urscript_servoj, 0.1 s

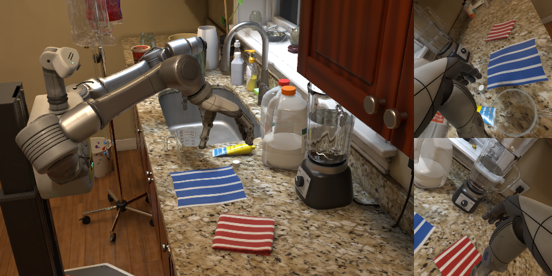R joints 13 123 16 112 113 -69 33, 506 -447 1186, 0 0 -100, 100 0 0, 104, tips 9 -10 133, 25 112 135, 7 113 135, -11 113 131. L joints 90 49 -50 102 -83 76 -169, 509 -9 1081, 1 0 -100, -44 90 -1, 104, tips 8 15 129, 25 -119 130, 6 -121 130, -11 -122 126. Torso joints 579. Camera 235 -1498 1730, 19 88 -44, 97 -22 -3
servoj([0.2217, 2.1501, 0.2760, 1.9578, 1.9678, -1.2074, 0.5787]) # right
rq_move(0) # right
set_thumb([0.009, -0.010, 0.133]) # right
set_index([0.025, 0.112, 0.135]) # right
set_middle([0.007, 0.113, 0.135]) # right
set_ring([-0.011, 0.113, 0.131]) # right
servoj([1.5670, 0.8612, -0.8686, 1.7756, -1.4418, 1.3232, -2.9512]) # left
rq_move(0) # left
set_thumb([0.008, 0.015, 0.129]) # left
set_index([0.025, -0.119, 0.130]) # left
set_middle([0.006, -0.121, 0.130]) # left
set_ring([-0.011, -0.122, 0.126]) # left
set_torso([0.579])

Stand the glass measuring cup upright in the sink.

servoj([1.5241, 0.8565, -0.8651, 1.8548, -1.4423, 1.2986, -2.9667]) # left
set_thumb([0.007, 0.019, 0.128]) # left
set_index([0.025, -0.121, 0.129]) # left
set_middle([0.006, -0.122, 0.130]) # left
